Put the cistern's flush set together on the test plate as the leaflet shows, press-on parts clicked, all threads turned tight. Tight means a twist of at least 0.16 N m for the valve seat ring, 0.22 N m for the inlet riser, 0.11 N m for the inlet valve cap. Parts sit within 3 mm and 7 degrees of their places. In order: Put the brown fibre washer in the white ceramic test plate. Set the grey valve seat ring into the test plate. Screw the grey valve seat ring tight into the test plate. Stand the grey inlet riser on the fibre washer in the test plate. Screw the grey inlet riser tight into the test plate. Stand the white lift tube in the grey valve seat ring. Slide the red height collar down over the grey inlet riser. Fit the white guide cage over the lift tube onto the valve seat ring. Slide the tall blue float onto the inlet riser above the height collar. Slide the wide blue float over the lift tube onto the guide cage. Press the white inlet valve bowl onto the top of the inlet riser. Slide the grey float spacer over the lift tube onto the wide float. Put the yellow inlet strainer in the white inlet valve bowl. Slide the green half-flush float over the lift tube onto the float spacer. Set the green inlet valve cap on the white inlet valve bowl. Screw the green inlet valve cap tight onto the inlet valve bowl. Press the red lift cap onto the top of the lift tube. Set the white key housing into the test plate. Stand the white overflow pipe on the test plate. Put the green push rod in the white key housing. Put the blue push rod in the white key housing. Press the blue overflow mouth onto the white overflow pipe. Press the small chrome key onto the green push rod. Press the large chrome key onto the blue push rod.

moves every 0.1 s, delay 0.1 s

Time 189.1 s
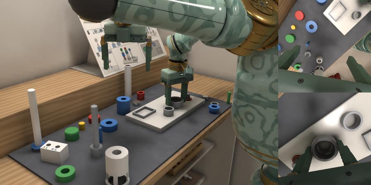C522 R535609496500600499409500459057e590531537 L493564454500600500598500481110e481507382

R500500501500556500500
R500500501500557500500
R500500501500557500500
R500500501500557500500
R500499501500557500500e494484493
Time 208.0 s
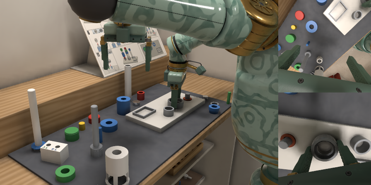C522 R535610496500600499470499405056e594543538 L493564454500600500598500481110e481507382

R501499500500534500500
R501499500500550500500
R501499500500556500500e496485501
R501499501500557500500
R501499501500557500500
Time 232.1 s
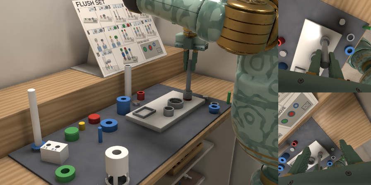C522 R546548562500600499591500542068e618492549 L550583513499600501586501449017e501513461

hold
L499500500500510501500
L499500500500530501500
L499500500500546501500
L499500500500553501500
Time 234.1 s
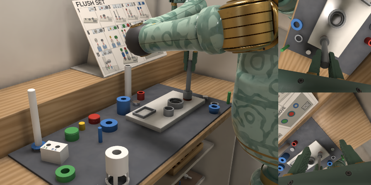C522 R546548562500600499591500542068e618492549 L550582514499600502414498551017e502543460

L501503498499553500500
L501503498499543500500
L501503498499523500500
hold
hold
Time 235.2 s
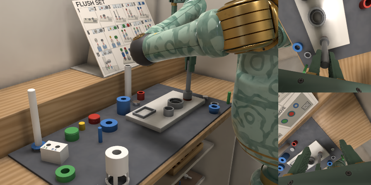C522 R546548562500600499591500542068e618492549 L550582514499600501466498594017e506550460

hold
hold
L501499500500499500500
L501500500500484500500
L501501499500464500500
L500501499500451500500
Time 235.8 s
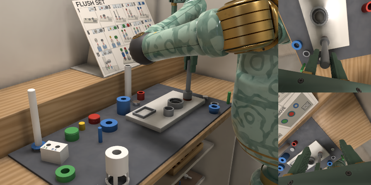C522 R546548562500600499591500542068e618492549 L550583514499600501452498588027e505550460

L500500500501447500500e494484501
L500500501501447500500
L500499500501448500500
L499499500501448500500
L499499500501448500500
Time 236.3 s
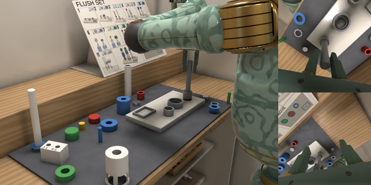C522 R546548562500600499591500542068e618492549 L550583514499600501401498513027e502541460

L499499500500447500500e497483501
L500498500500447500500
L500499500501447500500
L500499499501447500500
L500499499501448500500
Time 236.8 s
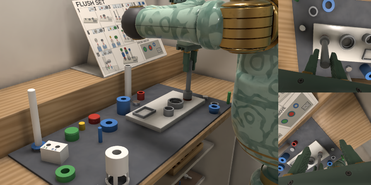C522 R546548562500600499591500542068e618492549 L549583514498600501432499427027e500531461

L500499499501448499500e499485500
L500499499501448499500
L500499499500448499500
L500499500500447500500
L501499500500447500500
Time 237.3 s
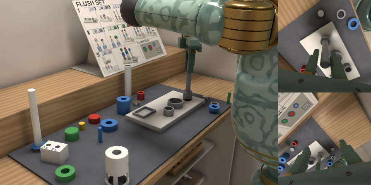C522 R546548562500600499591500542068e618492549 L549583513499600501519501402027e499522460

L501498499501447499500
L501498499501449499500
L500499499500463500500
L501499500500483500500
hold
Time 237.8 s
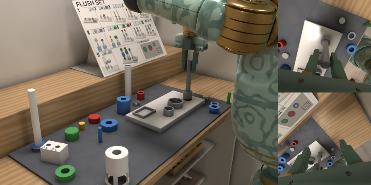C522 R546548562500600499591500542068e618492549 L549583513498600501584502446027e501513461

hold
L500500499500500500473
hold
hold
hold
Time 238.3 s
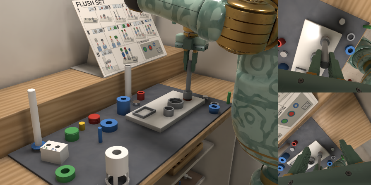C522 R546548562500600499591500542068e618492549 L550583513499600501585502447017e501512461

L499500500500501500500
L499500500500516501500
L499500500500536501500
L499500500500549501500
L499500500500553501500
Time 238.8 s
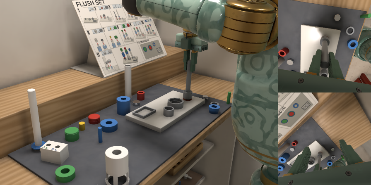C522 R546548562500600499591500542068e618492549 L550583513499600501564501423017e500515461

L499501500500554501500e498522500
L499501500500553501500
L499501500500553501500
L499501501500553501500
L499501501500553501500
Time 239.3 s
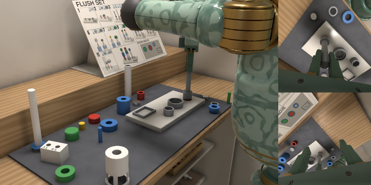C522 R546548562500600499591500542068e618492549 L550583513499600501473500404017e499525460

L499501500500553501500
L499501500500553501500e503521500
L500502500500553501500
L500502500500553501500
L500502500499553501500
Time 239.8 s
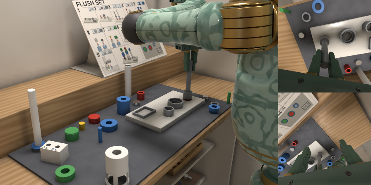C522 R546548562500600499591500542068e618492549 L550583514499600501406499466017e500535460

L500502500499554501500
L501502500499553501500e507521500
L501502499499553501500
L501502499499553500500
L501502499499553500500
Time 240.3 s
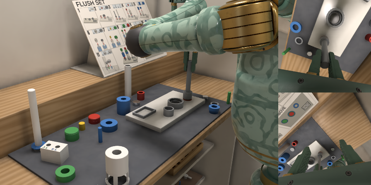C522 R546548562500600499591500542068e618492549 L550583514499600501418498558017e503544460

L501503498499552500500
L501503498499538500500
L501503499499518500500
hold
hold
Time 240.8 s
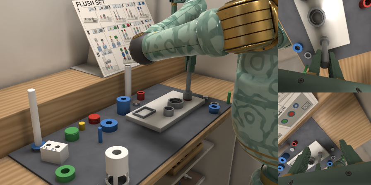C522 R546548562500600499591500542068e618492549 L550583514499600501468498595017e505550460

L500500500500500500500
hold
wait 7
L500500500500500500510
hold
hold
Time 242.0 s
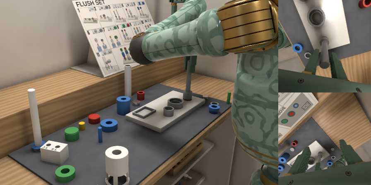C522 R546548562500600499591500542068e618492549 L549583514499600501468498595027e505550460

hold
L501500499500491500500
L501501499500470500500
L501501499500452500500
L500500500501445500500
L500499500501444500500e494483500
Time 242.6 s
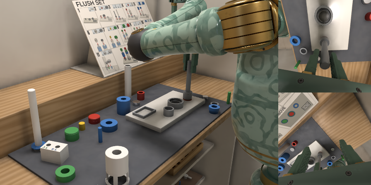C522 R546548562500600499591500542068e618492549 L550583514499600501435499576027e504546460

L500499500501444500500
L499499500501444500500
L499499500501443500500
L499499500500443500500
L500499500500444500500e497485500
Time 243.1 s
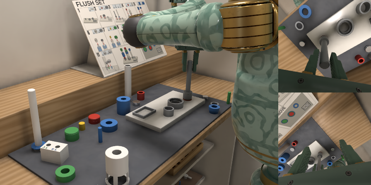C522 R546548562500600499591500542068e618492549 L549583514498600501401499485027e500536460

L500499500501444500500
L500499499501444500500
L500498499501444500500
L500499499501444499500
L500499500501443499500
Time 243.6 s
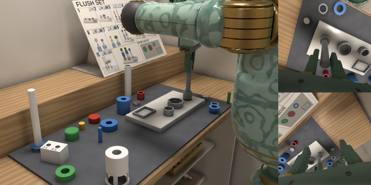C522 R546548562500600499591500542068e618492549 L549583514498600501460500408027e499527460

L500499500500443499500
L501498499500443500500
L501499499501444500500
L501499499501444499500
L501499500501444499500
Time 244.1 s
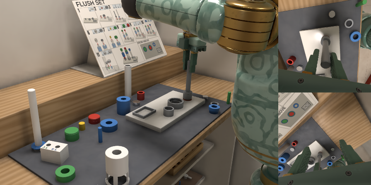C522 R546548562500600499591500542068e618492549 L549584513498600501557502418027e500516461

L501498500500444499500
L501498500500444499500
L501499500501452499500
L500499500501473500500
L500499499500491500500
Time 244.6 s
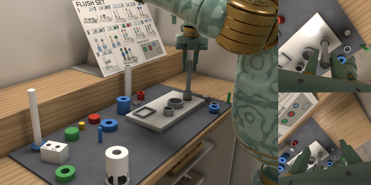C522 R546548562500600499591500542068e618492549 L550584513499600501600501501027e503506461

hold
hold
L501500500500501500473
hold
hold
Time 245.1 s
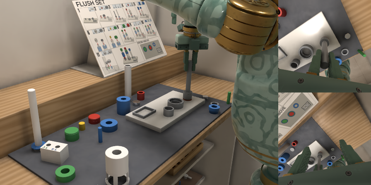C522 R546548562500600499591500542068e618492549 L550583513498600501600501509017e504505461

hold
L500500499500501500500
L499500499500518500500
L499500499499540501500
L499500499499553501500
L498500499499556501500
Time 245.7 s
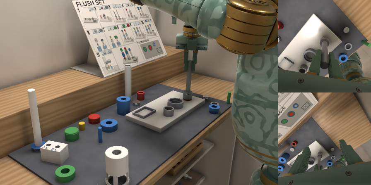C522 R546548562500600499591500542068e618492549 L550583513499600501596501473017e502508461

L498500499499557501500
L497501499499556502500
L497501499500557502500
L497501500500557502500
L497501500500557502500
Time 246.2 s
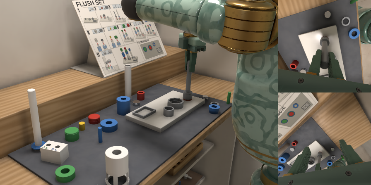C522 R546548562500600499591500542068e618492549 L550583513500600501527501404017e500518461

L497501500500556501500e499523499
L497501501500556501500
L497502501500557501500
L497502501500557501500
L498502501500557501500
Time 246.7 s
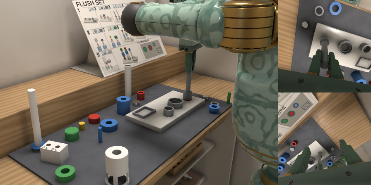C522 R546548562500600499591500542068e618492549 L550583513499600501433500426017e499529460

L498502501500557501500
L499502502500556501500e505522501
L499502502500547501500
L499502501500536501500
L500502501500525501500
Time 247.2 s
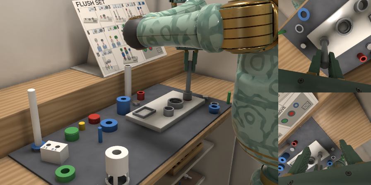C522 R546548562500600499591500542068e618492549 L550583513499600501400499509017e501538460

L500502501500518501500
L500502501500515501500
L500502501500514501500
L500502501500514501500
L500502501499514501500
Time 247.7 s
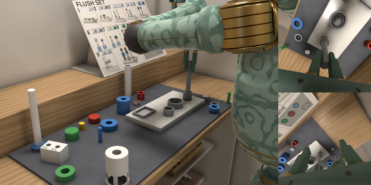C522 R546548562500600499591500542068e618492549 L550583513499600501408499540017e501541460

L501502501499514501500
L501502501499514501500
L501502501499514501500
L501502501499514501500
L501502501499514501500
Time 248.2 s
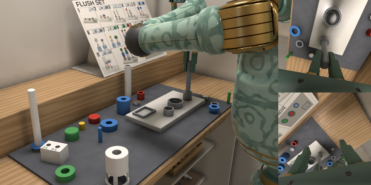C522 R546548562500600499591500542068e618492549 L549583513499600501421498561017e502543460

L501503501499514501500
L501503500499514501500e504509500
L501503500499514501500
L501503500500512500500
L502503500500509500500
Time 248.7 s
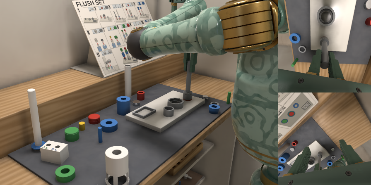C522 R546548562500600499591500542068e618492549 L549583514499600501437499578017e503546460

L500500500500498500500
hold
hold
hold
hold
L500500500500499500511
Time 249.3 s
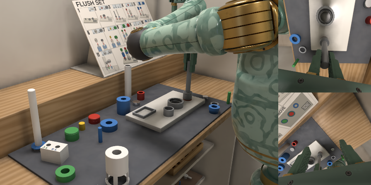C522 R546548562500600499591500542068e618492549 L549583514499600501438499578017e503546460

hold
hold
hold
L501497499
L501489500
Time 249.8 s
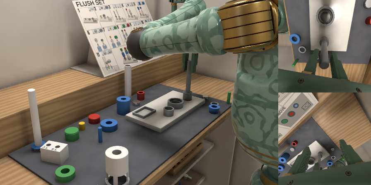C522 R546548562500600499591500542068e618492549 L549583514499600501437499578028e503546460

L499480499
L494475496500497500500
L488475491500493500500
L480481486500490500500
L474488481500489500500
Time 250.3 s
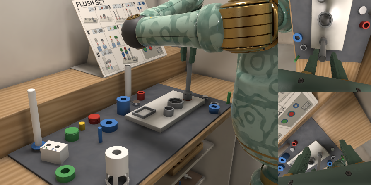C522 R546548562500600499591500542068e618492549 L546573511499600501432498574028e500538459

L468493477499487500500
L463494474499485500500
L458495471499484500500e474495460
L455495468500482500503e475497455
L453496466500481500500
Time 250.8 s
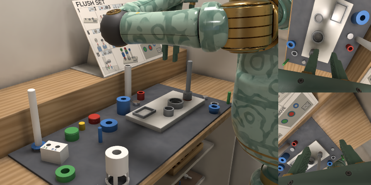C522 R546548562500600499591500542068e618492549 L527569499499600501416499554028e487532444

L452496467500481500500
L452496467499481500500
L453496467499481500500
L453496467499482501500
L452497467499482501500
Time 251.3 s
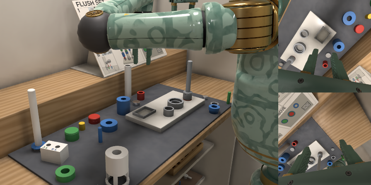C522 R546548562500600499591500542068e618492549 L502568482499600500403499523031e477530418

L452497467500481501500
L453497467500481500500
L453496467500481500500
L454496467499481501500
L453496467499482501500
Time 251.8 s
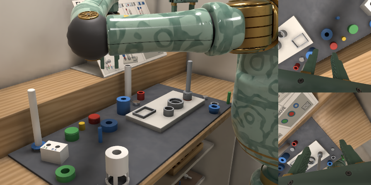C522 R546548562500600499591500542068e618492549 L477566466499600500401499489031e477528396

L453496467500482501503
L453497467500481501500
L454497467500481501500
L453497467500482501500
L453497468500482501500
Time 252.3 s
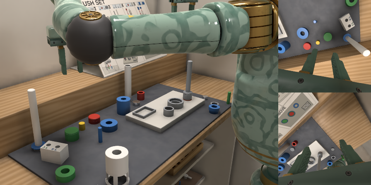C522 R546548562500600499591500542068e618492549 L452564449499600499410499456034e479527384

L454497468500481500500
L457499470500482501500
L468504477499487501500
L481507487499493501500
L492505495
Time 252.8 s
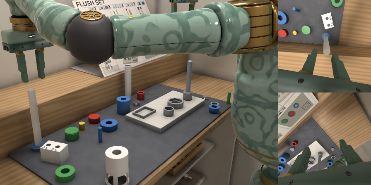C522 R546548562500600499591500542068e618492549 L431565435500600499426499433034e479526383

hold
L501500500500500501500
hold
hold
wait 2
L501499501
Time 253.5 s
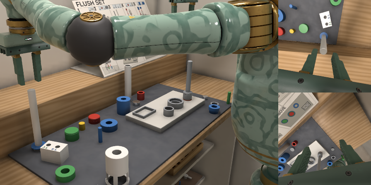C522 R546548562500600499591500542068e618492549 L430566434499600499427498432034e479527383

hold
hold
L501500500
L500506501
L499513502
L499522502
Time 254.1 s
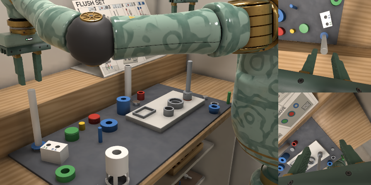C522 R546548562500600499591500542068e618492549 L430567435499600499427498432034e479527383

L499527501501501500500
L500527500
L500523499
L500515500500500500500
L500508500
